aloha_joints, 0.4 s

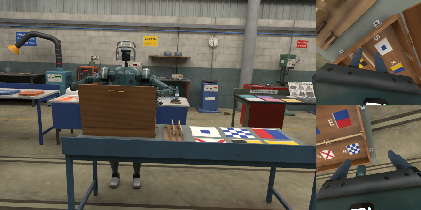R joints 44 61 -38 123 78 -109 50, 367 -289 230, -1 0 -100, 0 -100 0, 110. L joints 54 52 -57 96 69 -94 75, 474 300 144, 1 -1 -100, 63 -78 1, 36. Torso joints 483. Base. Camera 2500 333 663, -98 0 -20, 0 100 3
[0.935, 0.911, -0.999, 1.668, 1.205, -1.636, 1.316, 0.32, 0.768, 1.073, -0.661, 2.155, 1.365, -1.910, 0.879, 1.00, 0.483, 0.000, 0.000, 0.000]

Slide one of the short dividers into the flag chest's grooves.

[0.958, 0.963, -0.994, 1.473, 1.236, -1.582, 0.823, 0.32, 0.769, 1.073, -0.661, 2.154, 1.366, -1.910, 0.878, 1.00, 0.483, 0.000, 0.000, 0.000]
